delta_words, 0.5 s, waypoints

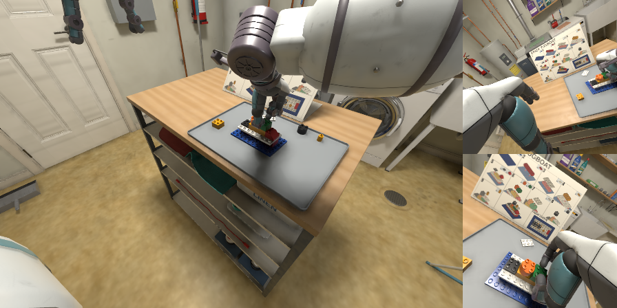R 102 291 445, -2 100 2, 70 0 72, 7, tips 24 38 132, 27 77 134, 9 56 79. L -267 62 466, 0 100 0, -48 0 -88, 119, tips 21 14 152, 30 -130 154, 6 -130 154. Camera 362, 0 68 73, 100 0 0

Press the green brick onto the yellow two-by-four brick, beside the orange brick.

R right 1 up 14 away 5 tipnear 1 ccw 2 open 3t500497501i500503500m500499501 L down 1 away 2 tipaway 0
